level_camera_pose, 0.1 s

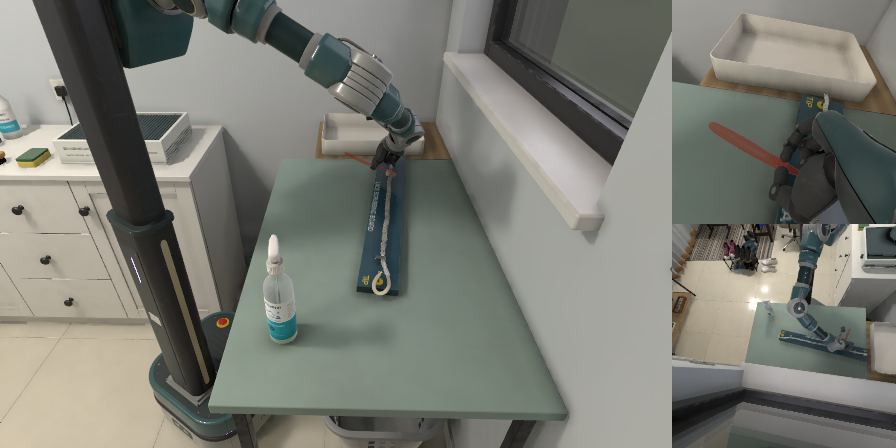R 110 583 1112, -44 89 5, 25 8 96, 1, tips 19 35 107, 20 55 108, 6 45 63, -10 43 56, -22 42 51. Base. Camera 638, 0 58 81, 100 1 0
R527646528456589505525508596001t500500500i500500500m500500500r500500500l500500500 B500500500

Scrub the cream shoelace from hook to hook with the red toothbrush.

R530647542456590505526507596000t502514493i502486490m500499500l501499501
